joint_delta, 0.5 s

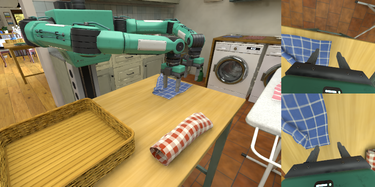R joints 88 -10 -97 63 -90 83 -18, 590 189 66, 1 -1 -100, 100 2 1, 63. L joints 87 63 -96 99 87 -82 -52, 580 397 64, 0 0 -100, 100 2 0, 61. Torso joints 583. Base. Camera 985 -371 380, -67 59 -46, 67 74 -3

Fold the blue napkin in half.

R468494477499479472505471 L476497470491483549503473 T499 B500500500
